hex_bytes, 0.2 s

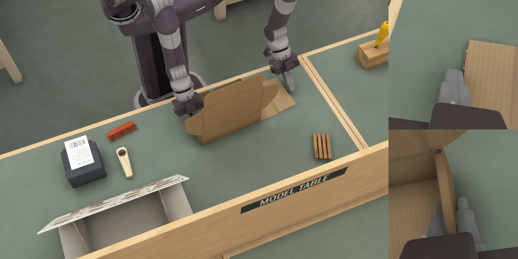R -55 1351 844, 23 81 -53, -91 -1 -41, 13. L 301 1358 1023, 29 80 -52, -90 5 -42, 0. Base. Camera 1380, -4 85 53, 100 4 0

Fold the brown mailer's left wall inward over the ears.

800800800800800800FF97E6814824800800800FFF800800800
